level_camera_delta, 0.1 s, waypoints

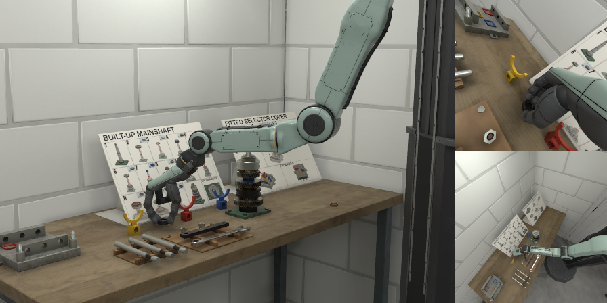R -190 509 1752, 0 100 0, -95 0 30, 26, tips 20 32 148, 31 76 150, 8 78 150, -13 49 74. Base. Camera 1362, 0 17 98, 100 0 0

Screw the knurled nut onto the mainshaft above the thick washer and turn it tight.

R520460500499501500486t501513497i499493498m500495498r500500498 B500500500
